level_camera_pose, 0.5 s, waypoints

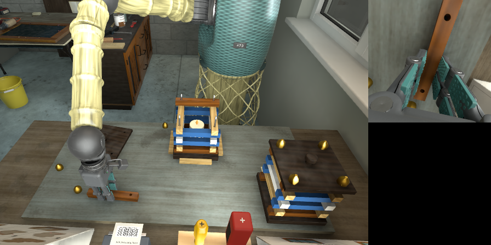R -244 649 391, 0 100 0, -9 0 -100, 21. Base. Camera 1514, 0 67 74, 100 0 0
R439662348500600500491500400021 B500500500

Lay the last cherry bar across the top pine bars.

R439655348500600500491500400000
